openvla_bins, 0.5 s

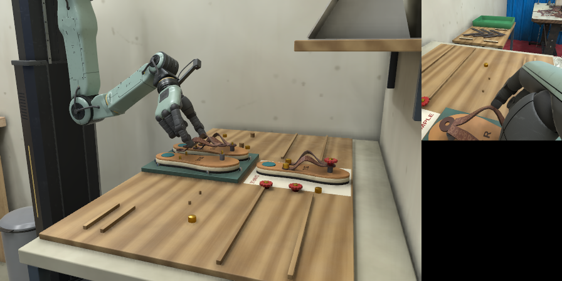R -41 -8 987, 55 84 1, -34 24 -91, 48, tips 20 10 149, 19 99 150, 8 54 76, -13 52 68. Base. Camera 343, 0 -97 -25

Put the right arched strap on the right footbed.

128 130 128 132 125 127 71 128 128 128 128 128 128 128 128 128 128 128 128 128 128 128
